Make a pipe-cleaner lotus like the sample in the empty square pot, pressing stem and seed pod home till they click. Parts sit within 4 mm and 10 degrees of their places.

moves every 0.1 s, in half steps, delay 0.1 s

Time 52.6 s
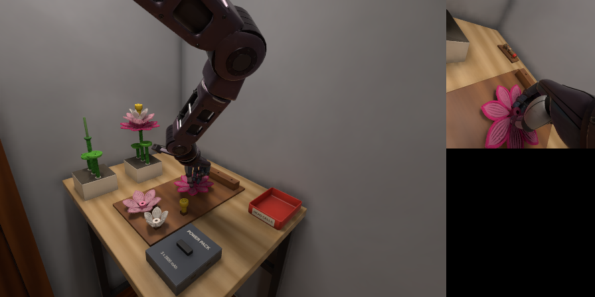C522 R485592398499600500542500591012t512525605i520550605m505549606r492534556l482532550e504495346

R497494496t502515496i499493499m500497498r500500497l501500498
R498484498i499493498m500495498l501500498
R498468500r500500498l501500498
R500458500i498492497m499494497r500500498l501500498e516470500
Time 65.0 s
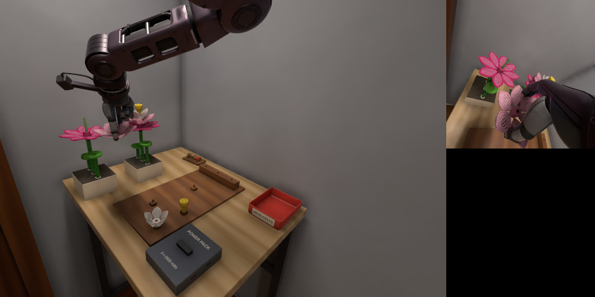C522 R433545383502600499463501593061t512505604i519579605m506577605r492535547l482534543e503473356

R425440539492478503500
R419454538494480503500
R418474534496484501500
R427492529496486501500e439484539
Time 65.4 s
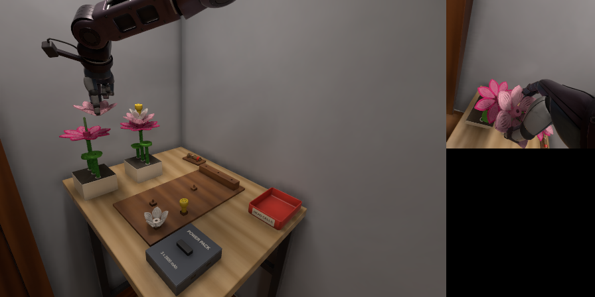C522 R417535391501600495450505586061t512505604i519579605m506577605r492535547l482534543e492466366

R446508520496488503500
R467512511496490503500
R484512502498492502500
R494508499
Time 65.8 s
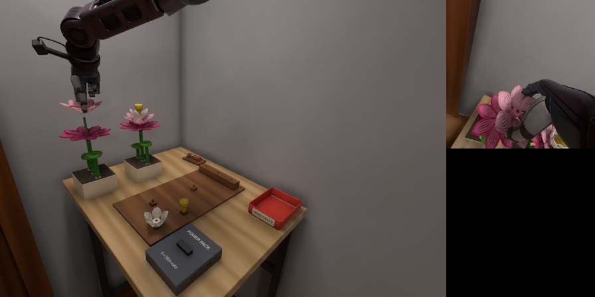C522 R409537395500600492443507582061t512505604i519579605m506577605r492535547l482534543e485466370

R498504498500498500500
hold
hold
hold
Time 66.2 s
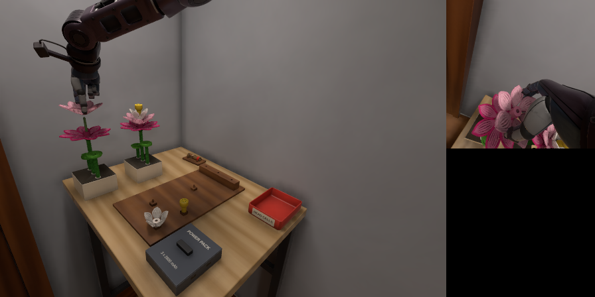C522 R409538395500600492443507582061t512505604i519579605m506577605r492535547l482534543e485466370

R498504498
R499510496
R497516496
R497518496
R498526498
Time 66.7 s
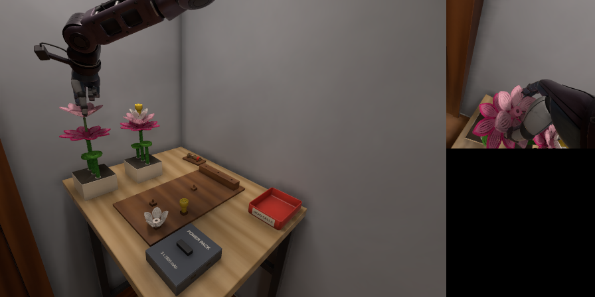C522 R409540394500600492443507582061t512505604i519579605m506577605r492535547l482534543e484468370

R498532498502500500500
R498536498
R498534498504500497500
R498528498
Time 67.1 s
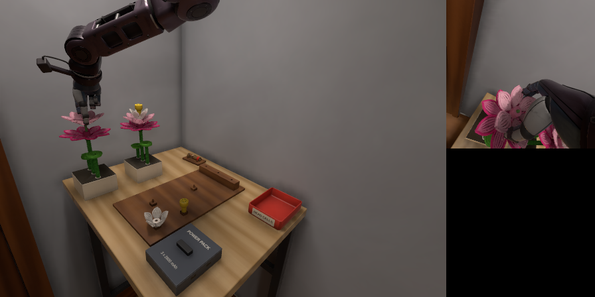C522 R409547394500600492443506582061t512505604i519579605m506577605r492535547l482534543e484474370

R498520498
hold
hold
Rr500501500l500501500
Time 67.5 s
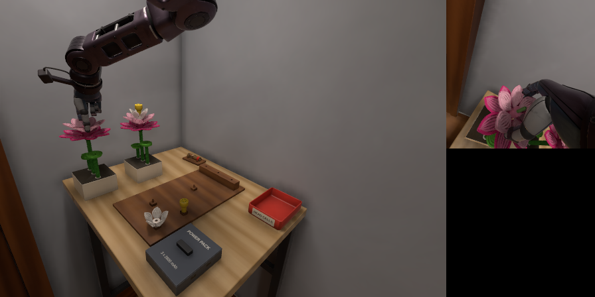C522 R409550394501600494443506582060t512505604i519579606m506576605r492535547l482534543e483476370

Rt501508501i500497501m499499500r500500501l500500501
Rt501497501i500502500m500505500r500499503l501499504
Rt501490500i500506500m500509500r500499506l500499504
Rt501489499i501506500m500509500r500499504
Rt500490499
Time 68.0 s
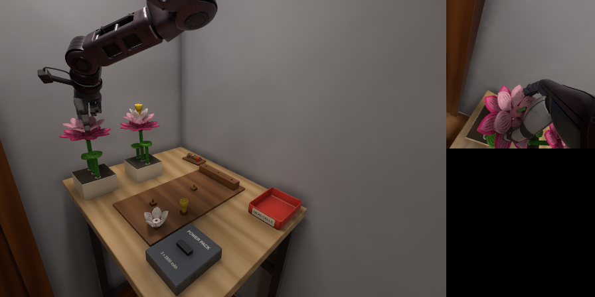C522 R409550394501600494443506582073t513498605i520584606m506582605r492534552l482533547e483476370

R498498498t500496500m500502500r500500502l500500501
R498488498e500482502
R498474498t500501501r500500502l501499503
R498460500
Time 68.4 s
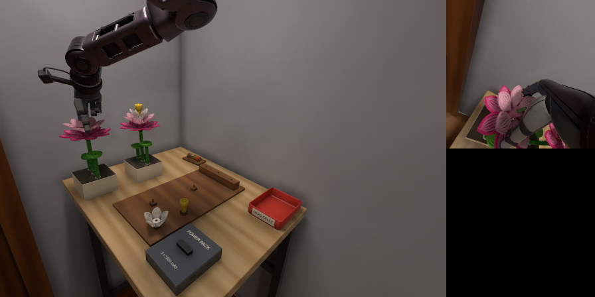C522 R409549394501600494443506582081t513491604i520585606m505586605r492534554l482533548e483473370

R500452500t500504501i500497500m500495500r500500501
R506456497500504500500t500505500i500497500
R513464492500508500500t500505500i500498499m500495500
R538472484502512500500t500504500i500502499m500496500
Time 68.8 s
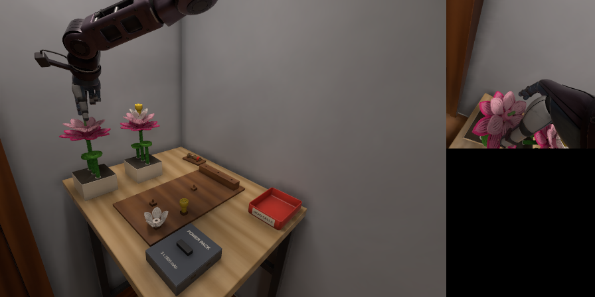C522 R410540394501600494444506583071t513497605i520580607m505582605r492534555l482532550e486468369

R565478476504516499500i500503498
R588494463504518499500i500504498m500499500e574498451
R593516456502520500500t500503500i500507498m500499500
R590540450502518500500t500507501i500504499m500497500r500500498l500501498
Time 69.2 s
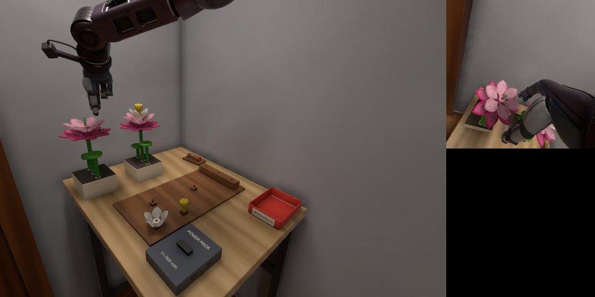C522 R425537389500600496454503589067t513500605i520579607m505579605r492534555l482532550e500468360

R579556448502516500500t499500500i500503499m499500500r499500500l500501500
R575564445502516498500i500501499m500501500r500500501
R570566443502514498500i500502499r500500501l500500501e547538432
R570568439502512498500t500498499i500503498e542534429
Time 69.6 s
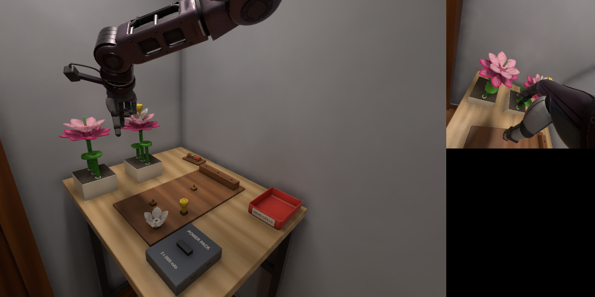C522 R442549378500600498465502594065t512501605i519579607m505578605r492534555l482533550e512477345

R568568438502512500500i501503498e540532425
R564568438502512500500i501505498e532528431
R561570436502510500500t500505501m500497500l500500499
R556570443502510500500t501500500i500504498m500500499l500499500
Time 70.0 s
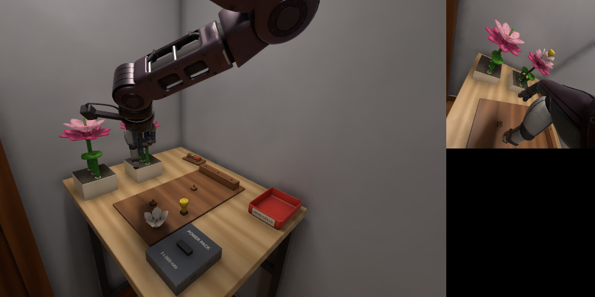C522 R456563366500600499473501596067t512500604i520580607m505579605r492534556l482533550e519483331

R553574448502510500500t500499500i500503498m500501500e512532444
R539570460502508500500i500502498
R525560474i500503498
R512542486500504500500i500503498
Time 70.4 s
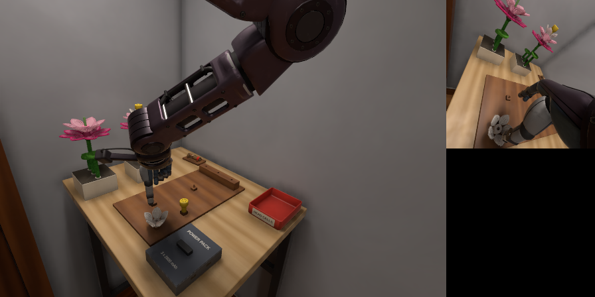C522 R466578356500600500479500598066t513500604i520579607m505579605r492534555l482532550e520489323

R503526493i500503498
R498512498t500503500i500507498m500499500l501501500
R498506502t500508501i500505499m500496500r500500499l501501499
Rt500512501i500501500m500494500r500500497l501500498
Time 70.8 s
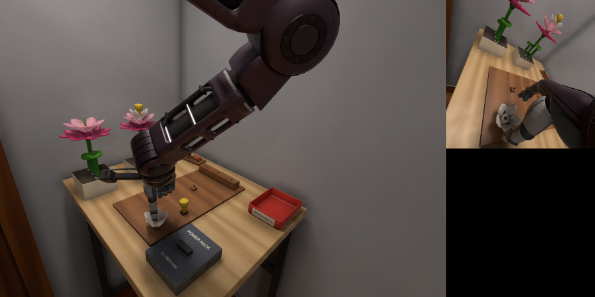C522 R467583355500600500480500598066t513501604i519581607m505579605r492534555l482533550e519491323

Rt500511500i500498500m500494499l500500498
Rt500493499i501498499m500503500r500500501l500500501
hold
hold
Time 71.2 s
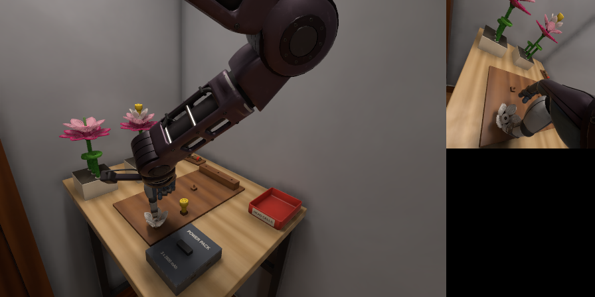C522 R467583355500600500480500598058t513507605i520579606m505576605r492534554l482533549e519492323

Rt500496500i500499500
hold
hold
hold
R500510500
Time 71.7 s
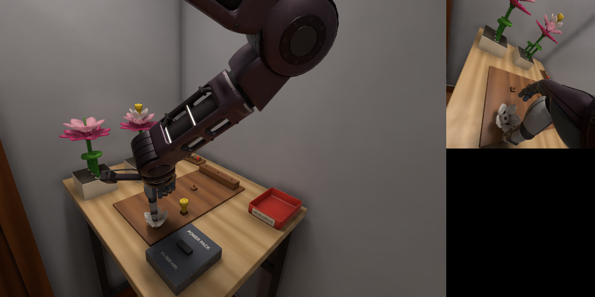C522 R467583355500600500480500598066t512500605i520579606m505579605r492534555l482533550e519491323

R500522500500502498500
R498532502
R498534502t500504500i500497500m500495500
R500530500
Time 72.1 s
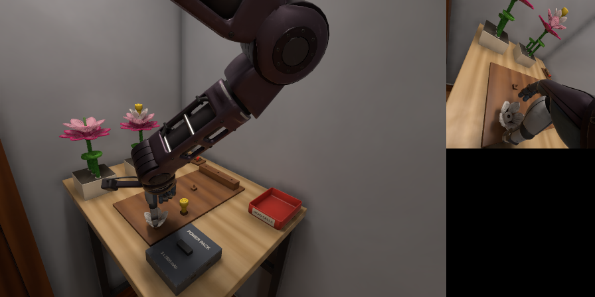C522 R467589355500600500481500598065t512501605i520578606m505578605r492534555l482533550e517495324

R498520500t500504500m500495500
R498510498500502500500t500504500i500497500m500495500
Rt500504500m500495500
Rt500504500m500495500
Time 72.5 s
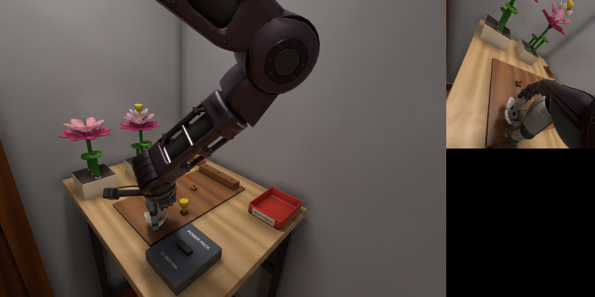C522 R467592355500600500482500598054t513506605i520574606m505571605r492534555l482533550e516497325

Rt500504500i500497500m500495500
Rt500504500m500495500
Rt500504500i500497500m500495500
Rt500504500i500497500m500495500
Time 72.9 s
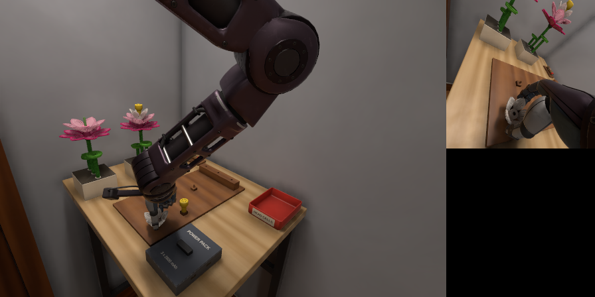C522 R467592355500600500482500598045t513510605i520571606m505565605r492534555l482533550e516497325

Rt500504500i500497500m500495500
Rt500499500i500497500m500499500
Ri500496500
Ri500495500
Ri500494500
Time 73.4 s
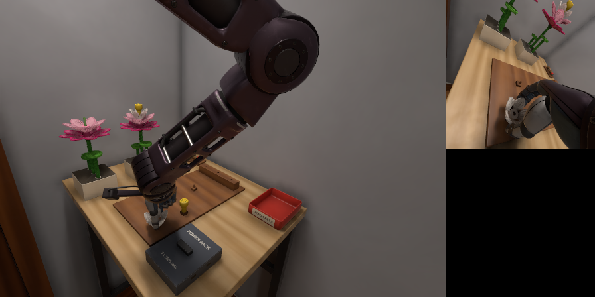C522 R467592355500600500482500598042t513510605i520567606m505563606r492534555l482533550e516497325

R498492500i500494500
R498482500i500493500
R498468500t500505499i500498499m500498499e512476500
R498460500t501511499i500497499m500495499r500500498l500500498
